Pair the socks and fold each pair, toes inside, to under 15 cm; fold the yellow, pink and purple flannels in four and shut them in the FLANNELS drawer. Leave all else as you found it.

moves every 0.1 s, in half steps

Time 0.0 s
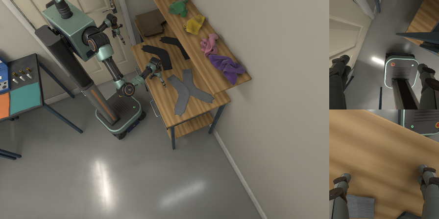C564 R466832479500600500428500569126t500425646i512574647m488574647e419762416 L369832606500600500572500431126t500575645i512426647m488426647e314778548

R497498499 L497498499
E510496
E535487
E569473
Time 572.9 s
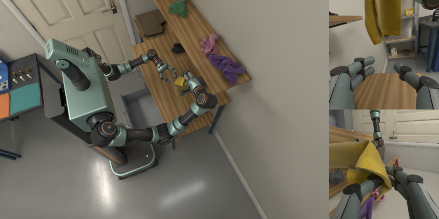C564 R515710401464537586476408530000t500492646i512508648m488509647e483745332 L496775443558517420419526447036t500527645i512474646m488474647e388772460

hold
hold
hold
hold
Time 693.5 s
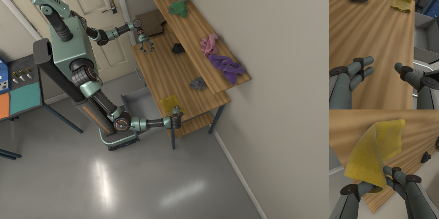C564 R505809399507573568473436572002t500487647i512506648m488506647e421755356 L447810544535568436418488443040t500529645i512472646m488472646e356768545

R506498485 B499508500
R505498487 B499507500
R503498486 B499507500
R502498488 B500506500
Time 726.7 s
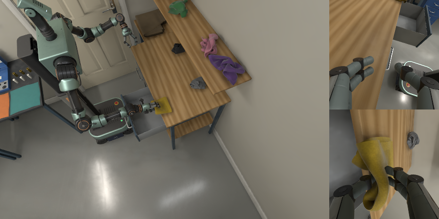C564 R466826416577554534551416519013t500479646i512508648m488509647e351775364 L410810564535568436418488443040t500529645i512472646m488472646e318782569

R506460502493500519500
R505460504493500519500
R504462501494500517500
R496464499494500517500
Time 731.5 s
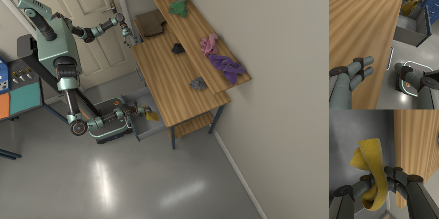C564 R449834408559576528571435527012t500479646i512507647m488508647e350764353 L410810564535568436418488443040t500529645i512472646m488472646e318782569

R505532504503502493500
R509526504503500493500
R513520505501500492500
R513520505502500494500
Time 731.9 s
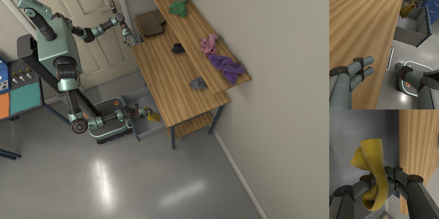C564 R451840409563572529567431525012t500479646i512507648m488509647e347771360 L410810564535568436418488443040t500529645i512472646m488472646e318782569

R513520505502500494500
R513520505503500493500
R511522504503500493500
R511520504502500494500
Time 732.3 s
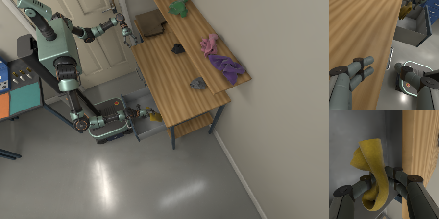C564 R455845410566568530564427524012t500479646i512508648m488509647e346777366 L410810564535568436418488443040t500529645i512472646m488472646e318782569

R512522507502500494500
R512520507502500494500
R513522505503500493500
R511518504
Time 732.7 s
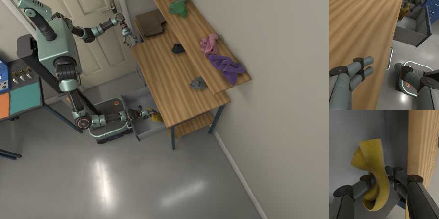C564 R458850412569565532561424523012t500479646i512508648m488509647e347781372 L410810564535568436418488443040t500529645i512472646m488472646e318782569

hold
R499500502499500497500
hold
hold
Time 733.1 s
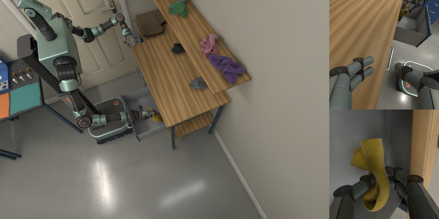C564 R458852412570564531560423523012t500479646i512508648m488509647e347782373 L410810564535568436418488443040t500529645i512472646m488472646e318782569

hold
hold
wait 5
R493498495
R486498493499500502500
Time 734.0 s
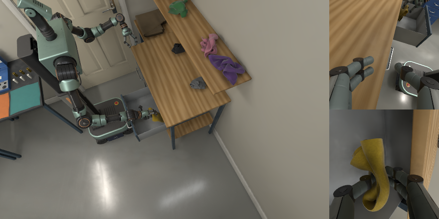C564 R458852411570564531560424523012t500479646i512508648m488509647e347782373 L410810564535568436418488443040t500529645i512472646m488472646e318782569

R480500490
R479500492501500503500
R481500493501500503500
R481500493499500502500
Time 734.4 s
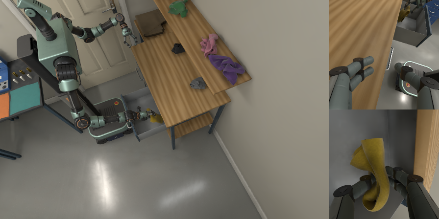C564 R454852410568566531562425523012t500479646i512508648m488509647e345780370 L410810564535568436418488443040t500529645i512472646m488472646e318782569

R482500491497500503500
R482498491
R481498493499500502500
R479500492499500502500
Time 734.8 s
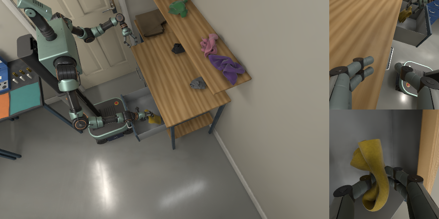C564 R450852408567568530563426524012t500479646i512508648m488509647e343778368 L410810564535568436418488443040t500529645i512472646m488472646e318782569

R482502491499500504500
R484504492499500504500
R484506492499500504500
R483506494499500504500
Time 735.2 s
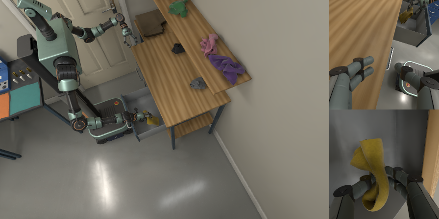C564 R447854406565570530565429525012t500479646i512508648m488509647e342777366 L410810564535568436418488443040t500529645i512472646m488472646e318782569

R481506493499500504500
R482506491499500504500
R482506491498500506500
R484506492498500506500
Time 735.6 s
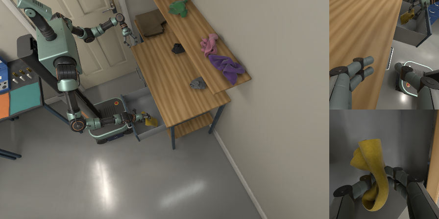C564 R443856405563573529568431525012t500479646i512507648m488509647e341776365 L410810564535568436418488443040t500529645i512472646m488472646e318782569

R485508494498500506500
R489512496497500507500
R489514496496500509500
R491512496496500509500
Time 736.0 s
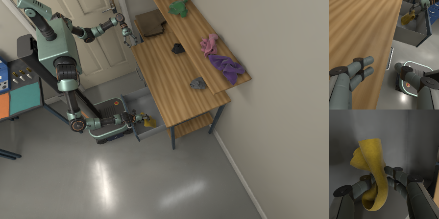C564 R441859404558577527572436527012t500479646i512507647m488508647e341776365 L410810564535568436418488443040t500529645i512472646m488472646e318782569

R490512498496500509500
R490512498497500507500
R493508497498500506500
hold
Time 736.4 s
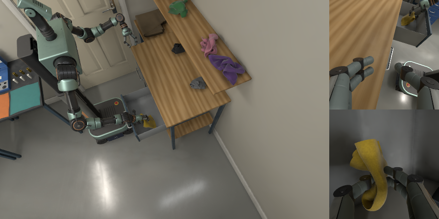C564 R440861403554580526575440528012t500478646i512507647m488508646e341777366 L410810564535568436418488443040t500529645i512472646m488472646e318782569

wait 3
R499498502
R501498503
hold
hold
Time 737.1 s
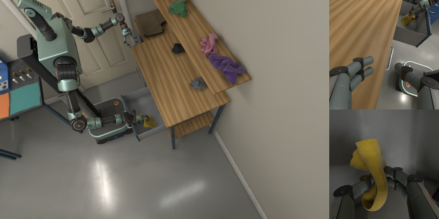C564 R440861404554580526575440528012t500478646i512507647m488508646e341777366 L410810564535568436418488443040t500529645i512472646m488472646e318782569

hold
R496504499499500504500
R495510496497500507500
R495512496496500509500
R495512496496500511500
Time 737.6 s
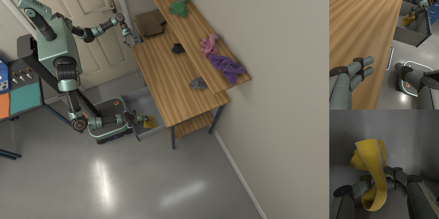C564 R439863403551583524578444529012t500478646i512507647m488508646e342778367 L410810564535568436418488443040t500529645i512472646m488472646e318782569

R493510497496500511500
R493510497496500509500
R496508494497500507500
R498506493497500507500
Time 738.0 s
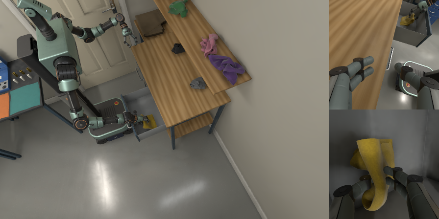C564 R438866402545587522581450530012t500478646i512507647m488508646e344779369 L410810564535568436418488443040t500529645i512472646m488472646e318782569

R497506490497500507500
R496506492498500506500
R498504493498500506500
R498504493498500506500
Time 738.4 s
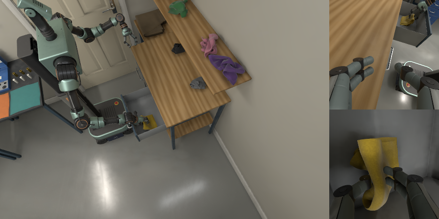C564 R438867400541589521583454531012t500478646i512506647m488508646e346779369 L410810564535568436418488443040t500529645i512472646m488472646e318782569

R499504491498500506500
R497506490498500506500
R497506490498500506500
R496506492497500507500
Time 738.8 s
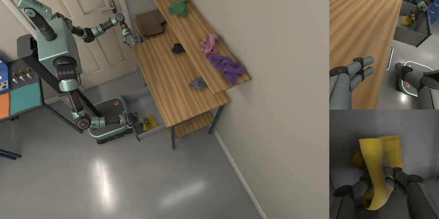C564 R438869398537591519585458532012t500478646i512506647m488508646e347780370 L410810564535568436418488443040t500529645i512472646m488472646e318782569

R498504493497500507500
R499504491497500507500
R497506490497500507500
R497506490497500507500
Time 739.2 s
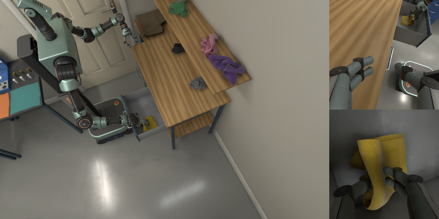C564 R437870397532593518587464533012t500478646i512506647m488508646e349780371 L410810564535568436418488443040t500529645i512472646m488472646e318782569

hold
hold
hold
R500496500t500510496i500495497m500495498
R502496501t500506498i500503499m500503500
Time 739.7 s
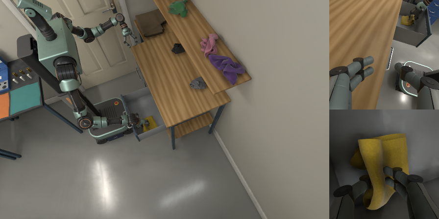C564 R437871396530594517588466533012t500478646i512506646m488508646e350780371 L410810564535568436418488443040t500529645i512472646m488472646e318782569

R504496501t500501499i500512500m500511500
R504496501t500500499i500514500m500513500
R502494501t500499499i500513500m500512500
R500492500i500510500m500508500
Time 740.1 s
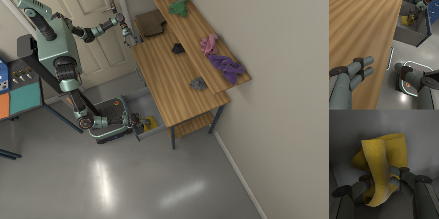C564 R438870396530594517588466533026t500477645i512520646m488520646e351780371 L410810564535568436418488443040t500529645i512472646m488472646e318782569

R498486499499500502500i500503500m500503500
R496482499498500506500i500499500m500499500
R494482498497500507500
R494482498498500506500
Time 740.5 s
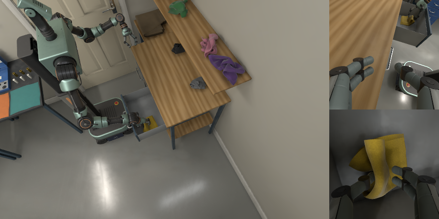C564 R438868396527595516589469533029t500477645i512522646m488522646e351779370 L410810564535568436418488443040t500529645i512472646m488472646e318782569

R494480500498500506500
R494478500498500506500
R494476498
R493476497499500504500
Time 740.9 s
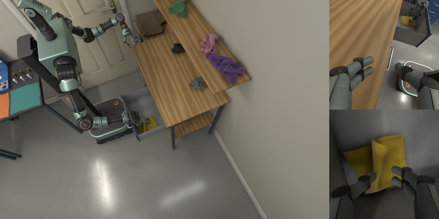C564 R437863396524596515590473534028t500477645i512522646m488522646e352777367 L410810564535568436418488443040t500529645i512472646m488472646e318782569

R493476497498500506500
R494472498
R497460503499500502500
R498446506
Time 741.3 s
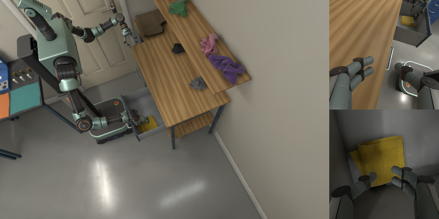C564 R436857396521597513591475534028t500477645i512522646m488522646e352774363 L410810564535568436418488443040t500529645i512472646m488472646e318782569

R500438506
R500436506
R500438506
R500436506
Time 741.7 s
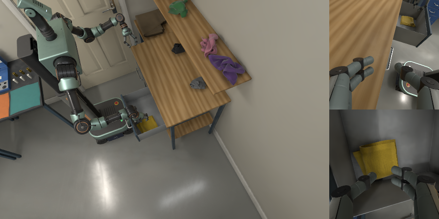C564 R436845397521597513591475534028t500477645i512522646m488522646e355765355 L410810564535568436418488443040t500529645i512472646m488472646e318782569

R500436506
R500442506
R498460506
hold
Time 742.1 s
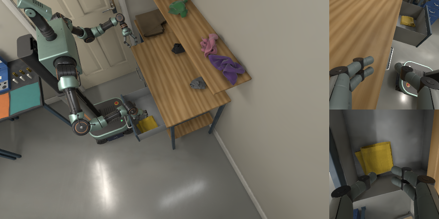C564 R436833398521597513591476534028t500477645i512522646m488522646e360754349 L410810564535568436418488443040t500529645i512472646m488472646e318782569

hold
hold
R500496500 L498496499
R500488500e500496504 L497488501e502490501
R498476499e499482504 L497476501e502476501
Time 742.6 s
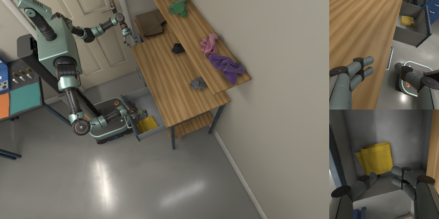C564 R436832398521597514591476534028t500477645i512522646m488522646e360753348 L410809564535568436419488443040t500529645i512472646m488472646e318781569

R498464499e499470504 L497466501e503464499
R496456499e499462502 L498458499e503460499
R498446499e505450498 L498448499e502456501
R498446499e506446496 L498446499e501456503
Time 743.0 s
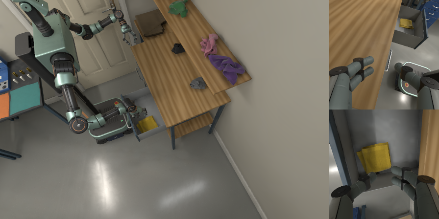C564 R436824398521597513591476534028t500477645i512522646m488522646e361744348 L410800564535568436418488443040t500529645i512472646m488472646e318773570

R498448499e505450498 L497448501e501456503
R497452501e502458501 L497452501e502456501
R497454501e499460502 L498454499e503456499
R496454499e499460502 L498456499e503456499
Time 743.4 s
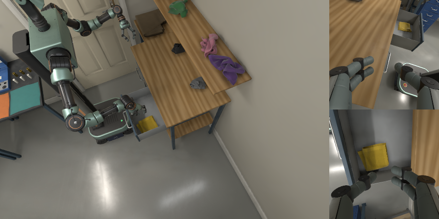C564 R436813398521597513591476534028t500477645i512522646m488522646e361733348 L410790564535568436418488443040t500529645i512472646m488472646e318764570

R496454499e499458502 L498454499e503454499
R498456499e499462502 L497456501e502456501
R497454501e501460503 L497454501e502456501
R498454499e500460500 L497456501e502458501
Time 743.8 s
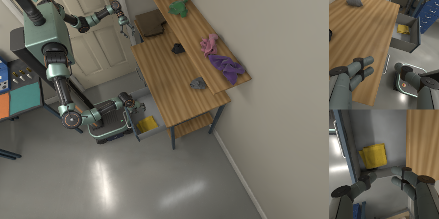C564 R436804398521597514591476534028t500477645i512522646m488522646e361724347 L410781564535568436418488443040t500529645i512472646m488472646e318754570

R498454499e499458502 L498454499e503456499
R496456499e499464504 L498456499e503456499
R496456500e499464504 L498456499e503456499
R497454501e499460502 L497456501e502456501
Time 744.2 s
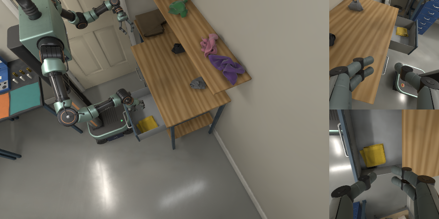C564 R436795398521597513591476534028t500477645i512522646m488522646e361715348 L410771564535568436418488443040t500529645i512472646m488472646e318745570

R498454499e501462503 L497456501e502458501
R498454499e499460502 L497454501e502456501
R498460499e496468505 L498460499e501458498
R498470499e492482510 L496470499e501462496
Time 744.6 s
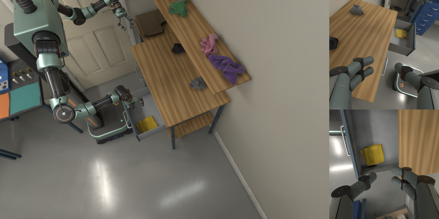C564 R436786398521597513591476534028t500477645i512522646m488522646e361706348 L410763564535568436419488443040t500529645i512472646m488472646e318736570

R498480499e495490509 L496480499e501474496
R496490500
hold
hold
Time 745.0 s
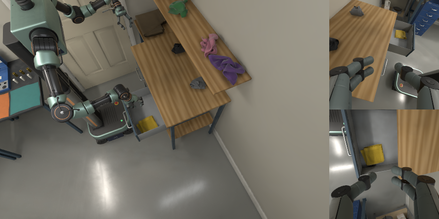C564 R436784398521597514591476534028t500477645i512522646m488522646e360704349 L410761564535568436419488443040t500529645i512472646m488472646e317733569

hold
hold
R511474517508512496500t500496500i500505500m500505500 L499488497499500491500t500499500
R523450534514524492500 L501480492498502482500t500496499i500503499m500503499
